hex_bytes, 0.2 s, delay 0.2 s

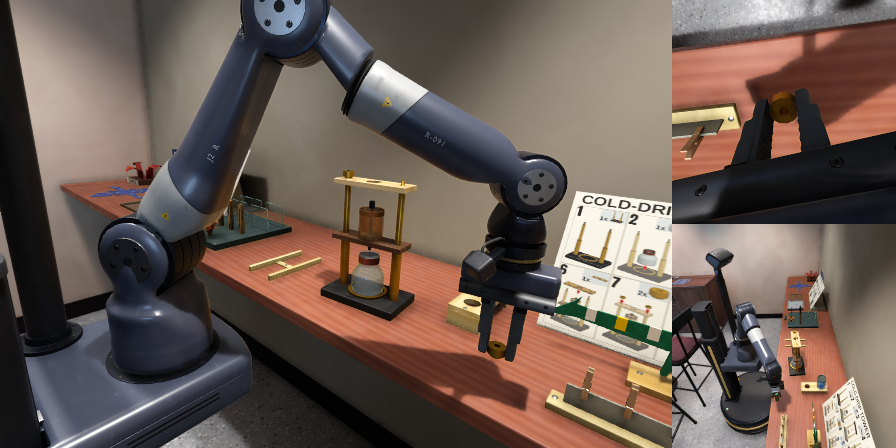R 229 284 434, 0 100 0, -84 0 54, 23. Base. Camera 360, 1 27 96, 100 -4 0

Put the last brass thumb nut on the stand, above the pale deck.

6CA8EF658804800427E27800800800
